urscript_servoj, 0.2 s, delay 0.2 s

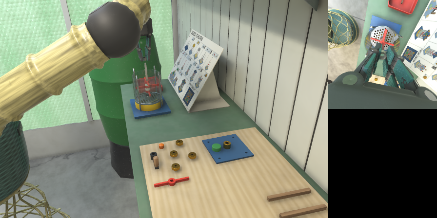R joints 117 15 84 88 -64 -92 -11, 700 131 246, 0 0 -100, 99 -10 0, 15. Torso joints 527. Base. Camera 446 -900 555, 26 84 -47, 94 -33 -6
servoj([2.0451, 0.2543, 1.4669, 1.5435, -1.1152, -1.6055, -0.1959])
rq_move(221)
set_torso([0.527])
set_base([0.000, 0.000, 0.0000])

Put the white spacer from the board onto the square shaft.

servoj([2.0417, 0.2566, 1.4631, 1.5501, -1.1192, -1.5943, -0.1938])
rq_move(255)
set_base([0.000, 0.000, 0.0004])
